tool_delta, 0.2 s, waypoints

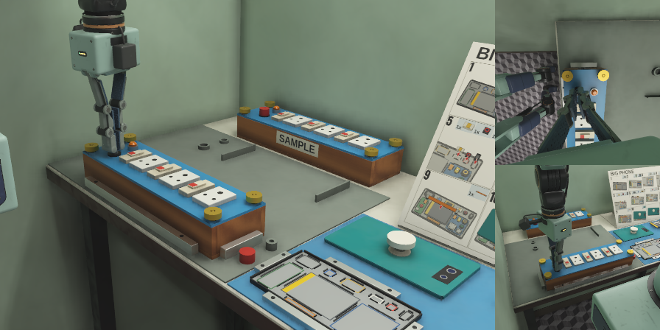R -221 315 860, -1 100 1, 54 0 84, 4. Base. Camera 1200, 1 38 92, 100 -2 0

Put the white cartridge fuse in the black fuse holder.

R500500500501500499508 B500500500
